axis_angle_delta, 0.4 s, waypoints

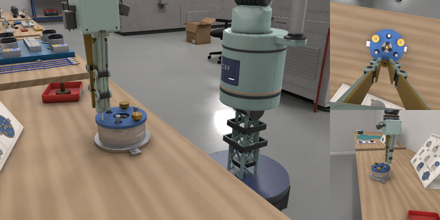R 877 426 969, 0 0 -100, 1 100 0, 24. Camera 1084 1135 1231, -44 -82 -37, -88 48 -1

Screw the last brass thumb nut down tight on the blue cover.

position: 0.0 0.0 -1.0; gripper: 1.5
